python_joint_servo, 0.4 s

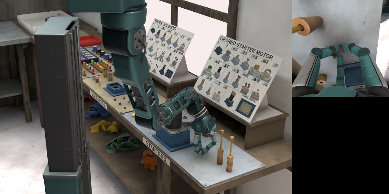R joints -57 18 75 -38 -81 -105, 365 320 37, 0 0 -100, -96 27 0, 20, tips 0 -12 153, 14 8 154, -24 14 152. Torso joints 827. Base. Camera 182 -1231 951, -3 92 -40, 100 3 0
arm.servo_j([-1.001, 0.311, 1.311, -0.669, -1.418, -1.834])
arm.gripper.move(0.020)
arm.move_thumb(0.000, -0.012, 0.153)
arm.move_index(0.014, 0.008, 0.154)
arm.move_middle(-0.024, 0.014, 0.152)
torso.move(0.827)
base.move(0.000, 0.000, 0.000)

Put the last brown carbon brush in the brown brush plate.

arm.servo_j([-0.978, 0.303, 1.665, -0.564, -1.566, -2.257])
arm.gripper.move(0.005)
arm.move_thumb(0.000, -0.005, 0.150)
arm.move_index(0.005, 0.003, 0.150)
